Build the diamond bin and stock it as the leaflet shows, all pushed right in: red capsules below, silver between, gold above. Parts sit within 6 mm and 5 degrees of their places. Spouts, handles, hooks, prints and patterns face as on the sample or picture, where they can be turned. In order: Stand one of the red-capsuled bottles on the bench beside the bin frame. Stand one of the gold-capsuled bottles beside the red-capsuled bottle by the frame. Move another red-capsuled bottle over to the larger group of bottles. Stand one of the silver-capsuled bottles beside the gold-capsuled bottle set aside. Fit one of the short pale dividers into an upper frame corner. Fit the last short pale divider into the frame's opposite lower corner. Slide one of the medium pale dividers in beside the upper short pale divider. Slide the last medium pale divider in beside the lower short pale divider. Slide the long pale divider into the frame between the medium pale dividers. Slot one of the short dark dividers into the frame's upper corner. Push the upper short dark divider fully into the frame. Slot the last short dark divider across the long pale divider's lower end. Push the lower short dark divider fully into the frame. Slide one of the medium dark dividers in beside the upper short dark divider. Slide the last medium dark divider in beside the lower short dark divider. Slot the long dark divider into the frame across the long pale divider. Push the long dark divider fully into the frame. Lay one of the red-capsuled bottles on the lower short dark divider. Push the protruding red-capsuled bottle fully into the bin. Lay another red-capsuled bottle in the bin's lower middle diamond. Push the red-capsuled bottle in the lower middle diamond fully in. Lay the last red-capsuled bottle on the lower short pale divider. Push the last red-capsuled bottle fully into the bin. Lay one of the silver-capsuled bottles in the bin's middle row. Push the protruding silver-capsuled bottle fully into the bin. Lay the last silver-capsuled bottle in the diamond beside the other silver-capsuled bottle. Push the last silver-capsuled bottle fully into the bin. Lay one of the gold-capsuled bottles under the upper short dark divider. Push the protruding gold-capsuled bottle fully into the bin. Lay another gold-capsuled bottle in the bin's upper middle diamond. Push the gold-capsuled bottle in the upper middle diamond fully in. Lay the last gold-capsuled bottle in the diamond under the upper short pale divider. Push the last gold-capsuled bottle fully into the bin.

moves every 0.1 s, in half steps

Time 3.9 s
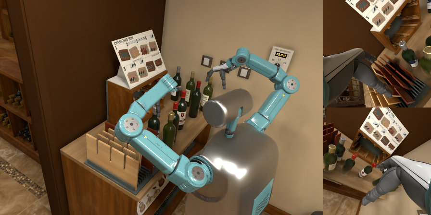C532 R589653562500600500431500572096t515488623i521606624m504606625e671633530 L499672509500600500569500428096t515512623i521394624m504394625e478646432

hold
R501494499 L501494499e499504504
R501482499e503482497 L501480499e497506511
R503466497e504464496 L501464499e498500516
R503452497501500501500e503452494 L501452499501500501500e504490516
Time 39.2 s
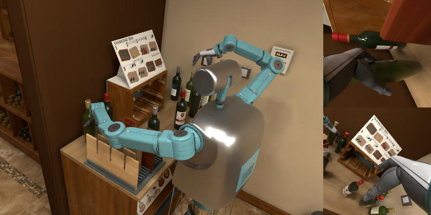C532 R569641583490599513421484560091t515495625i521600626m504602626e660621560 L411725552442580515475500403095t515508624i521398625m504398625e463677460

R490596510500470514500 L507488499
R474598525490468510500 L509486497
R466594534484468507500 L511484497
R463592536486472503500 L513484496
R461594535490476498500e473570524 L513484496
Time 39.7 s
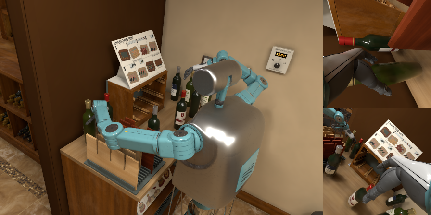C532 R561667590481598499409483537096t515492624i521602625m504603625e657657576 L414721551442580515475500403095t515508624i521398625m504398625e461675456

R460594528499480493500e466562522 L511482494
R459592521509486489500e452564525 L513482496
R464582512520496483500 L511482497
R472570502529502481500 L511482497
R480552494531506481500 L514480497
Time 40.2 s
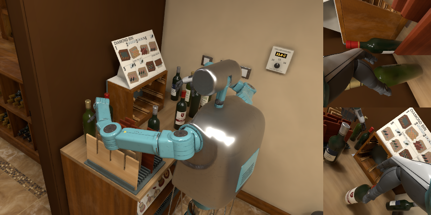C532 R552689594494599513405491529096t515492624i521602625m504603625e645672582 L417716550442580515475500403095t515508624i521398625m504398625e460673453

R483542491530508482500 L514482497
R485538493530510482500 L511484497
R486538491530510482500e448528512 L510486496
R486538491533510482500e448526509 L509486497
R486538491531510483500 L509488497
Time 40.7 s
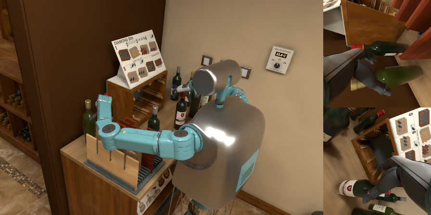C532 R549700593513591540407497536096t515492624i521602625m504603625e632680585 L420712550442580515475500403095t515508624i521398625m504398625e459672451

R487540496528510483500 L509490497
R489544500528510483500 L507492499
R497544508521506488500 L506492500
R504540516511502494500 L504492499
R507524513504502499500
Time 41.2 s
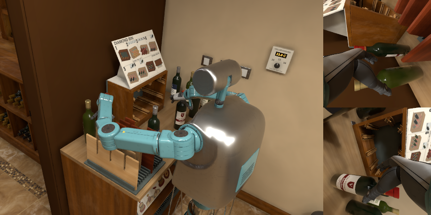C532 R548710595525580555409500541096t515492624i521602625m504603625e624688584 L422710549442580515475500403095t515508624i521398625m504398625e458671450

hold
hold
hold
hold
R504516510
R505532520
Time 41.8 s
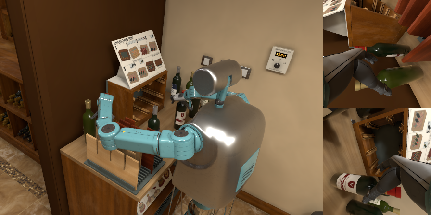C532 R549712596525580555409500542096t515492624i521602625m504603625e626688584 L422710549442580515475500403095t515508624i521398625m504398625e458671450

R510540524
R511540526
R512540527
R512540527
R511538526
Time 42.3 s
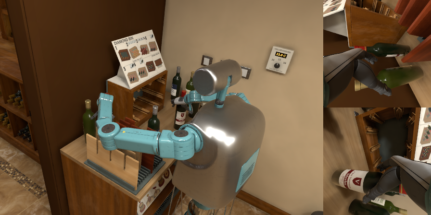C532 R552723603525580555409500541096t515492624i521602625m504603625e633688582 L422710549442580515475500403095t515508624i521398625m504398625e458671450

R511532523
R507520513
hold
hold
hold
Rt500505500i500497500m500495500
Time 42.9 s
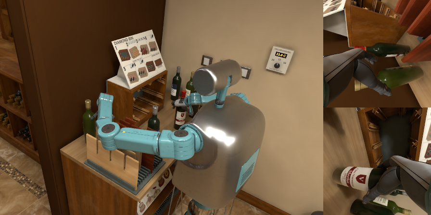C532 R553727606525580555409500541096t515492624i521602625m504603625e635688581 L422710549442580515475500403095t515508624i521398625m504398625e458671450

hold
Ri500496500m500495500
Ri500496499m500495500
Rt500497501i500496500m500495500
Ri500496500m500495500
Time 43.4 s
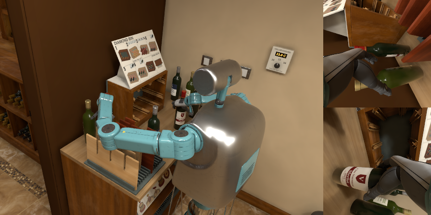C532 R553727606525580555409500541085t515494625i521595625m504594625e635688581 L422710549442580515475500403095t515508624i521398625m504398625e458671450

Ri500495500m500495500
Rm500495500
Ri500495500m500495500
Ri500495500m500495500
Rt500505501i500497500m500499500
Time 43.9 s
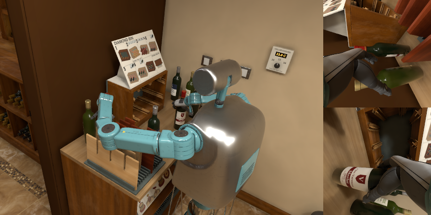C532 R553727606525580555409500541082t515492624i521589625m504589625e635688581 L422710549442580515475500403095t515508624i521398625m504398625e458671450

Rt500519503i500489500m500495499
Rt501536503i499479499m500490499
Rt502544499i499472497m500486498
R501500499500500497500m500487498
Rt502538495i499470495m500483497
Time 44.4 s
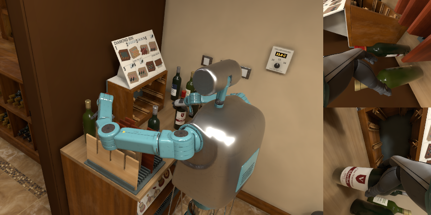C532 R553727606525580555409501541068t515505627i521588625m504588625e635688581 L422710549442580515475500403095t515508624i521398625m504398625e458671450

R501500499500500500500i499469495
hold
Rm501485497
hold
hold
R501480501
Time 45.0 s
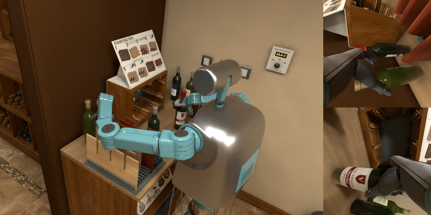C532 R553727606525580555409501541068t516504626i521587625m504586625e635688581 L422710549442580515475500403095t515508624i521398625m504398625e458671450

R500460506
R495446527501504501500
R494450548501508501500
R492462569501512501500t497539496i499472496m500487498
R493478585501516501500
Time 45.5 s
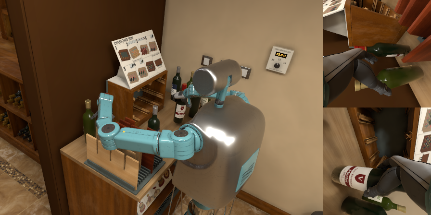C532 R552718618529580553412500548068t518503626i521586625m504586625e633685583 L422710549442580515475500403095t515508624i521398625m504398625e458671450

R493488590501516501500t496539495e474496511
R497492589501514501500e473496510
R505492588501510501500e482494507
R512492586e489490506
R512492586501496499500e491488506
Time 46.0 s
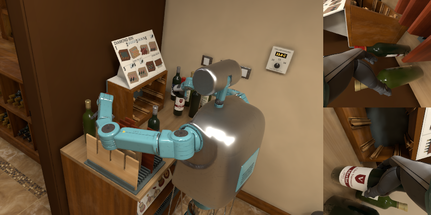C532 R554718643534580549417501556068t517503626i521586625m504586625e627684585 L422710549442580515475500403095t515508624i521398625m504398625e458671450

R506490586503488500500e490488507
R502490588501484501500
R500492586501482501500
R499496585501482501500t497539495m501486497
R499504576503484500500
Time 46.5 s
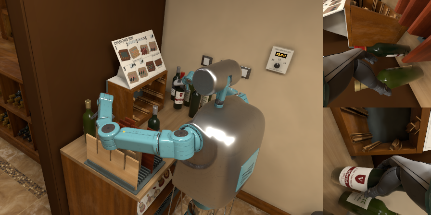C532 R554719667526580553410501543068t516503626i521586625m505586625e621682587 L422710550442580515475499403095t515508624i521398625m504398625e458671450

R498518549503490500500
R497528523
R497518506
R497500497501498501500
hold
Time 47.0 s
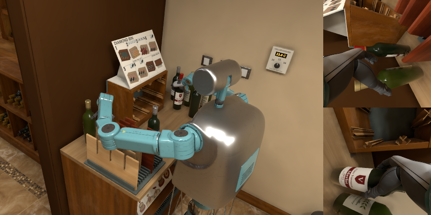C532 R554725672524580555408500540068t515503626i522586626m505586625e616683587 L422710550442580515475499403095t515508624i521398625m504398625e458671450

hold
hold
hold
hold
hold
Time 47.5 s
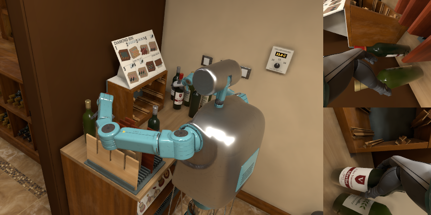C532 R554725672524580555408500540068t515503626i522586626m505586625e616683587 L422710550442580515475499403095t515508624i521398625m504398625e458671450

R499488496
hold
hold
hold
R500494497
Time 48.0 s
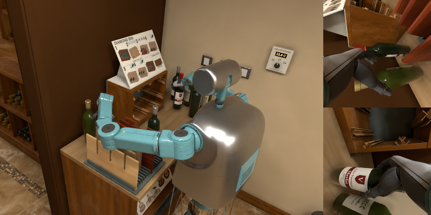C532 R554725672524580555408500540068t515503626i522586626m505586625e616683587 L422710550442580515475499403095t515508624i521398625m504398625e458671450

R500498497
R499502496
R499502496t500540495
R499502496
R500504497
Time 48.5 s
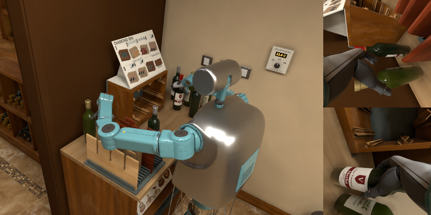C532 R554727672524580555408500540068t515503626i522586626m505586625e616684587 L422710550442580515475500403095t515508624i521398625m504398625e458671450

R500504497
R500492497
hold
hold
hold
hold
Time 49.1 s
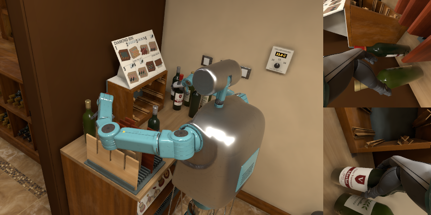C532 R554727672524580555408500540068t515503626i522585626m505586625e616684587 L422710550442580515475500403095t515508624i521398625m504398625e458671450

hold
R500498500t500532498i499478497m500489498
Rt500512501i500492500m500496500
Rt500499500i500501500m500501500
Rt500499500
Rt499499500i499502500m500502500
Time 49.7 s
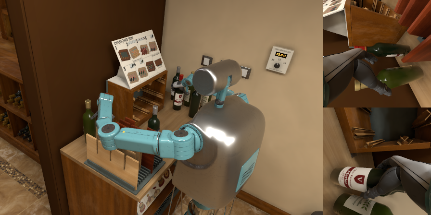C532 R554726672524580555408499540073t517500626i522587626m505587625e615684587 L422710549442580515475500403095t515508624i521398625m504398625e458671450

Rt499499500i500502500m500503500
Rt498496500i500506500m500506500
Rt498491498i500512501m500515500
Rt498489497m499513500
Rt499490496i499508499
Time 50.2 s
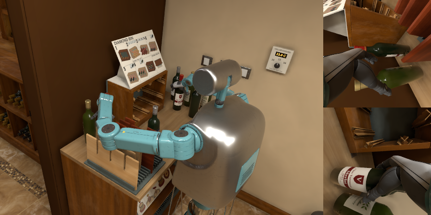C532 R554726672524580555408500540096t515490624i522600626m505601626e616684587 L422710549442580515475500403095t515508624i521398625m504398625e458671450

Rt500496498
Rt500499500
Rt500502501
Rt500503502
Rt500504502
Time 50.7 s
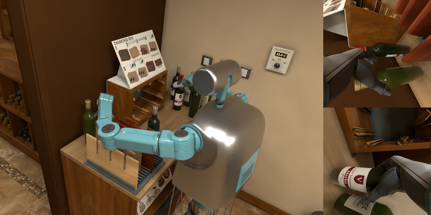C532 R554726672524580555408500540096t515489623i521599626m504602626e615684587 L422710549442580515475500403095t515508624i521398625m504398625e458671450

hold
hold
R500502500
R499504501
hold
R500500500
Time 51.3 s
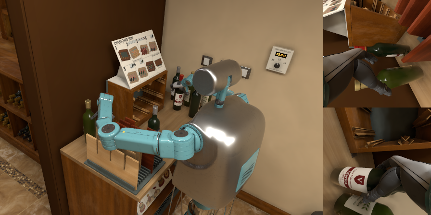C532 R554727672524580555408500540095t515491624i521599626m504602626e615684587 L422710549442580515475500403095t515508624i521398625m504398625e458671450

hold
hold
R500496497 L517496497500498492500
R497490494 L538490493500496483500
R497486491 L558484491502494476500
R496484490 L572482491502492470500
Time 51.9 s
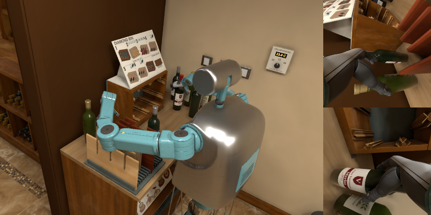C532 R553725671524580555408500540095t515491624i521599626m504602626e616684587 L432707548453587514479504402095t515508624i521398625m504398626e458671448

R496482487 L578484491500492466500
R493478484 L579484492500492463500
R493476484 L576484492500492463500
R490476484 L574488495500490463500
R492476483 L569492499499490465500
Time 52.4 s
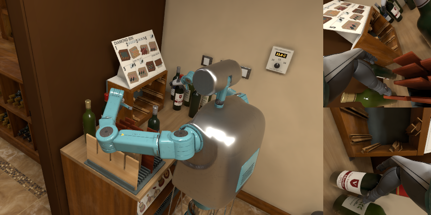C532 R551719667524580555408500540095t515491624i521599626m504602626e618682587 L454704546483598512489510401095t515508624i521398625m504398626e457671446

R493476484 L564496505499492465500
R493474484 L555500508499492465500e503506506
R492474483 L548504506499490465500
R492474480 L542504503499490465500
R492476480 L538506502499492465500
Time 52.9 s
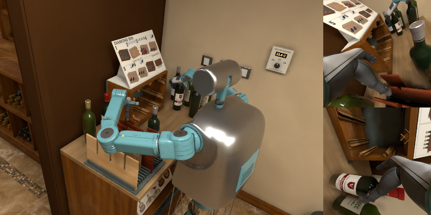C532 R549712662524580555408500540095t515491624i521599626m504602626e620681588 L469704547515598511501511401095t515508624i521398625m504398626e458674448

R497486477503500500500 L535506502499492465500
R503498472503502500500 L534508500498492463500
R502504467503504500500 L534508500498494463500
R499506467503504500500 L534510500498494466500
R495506472 L533510499498492466500
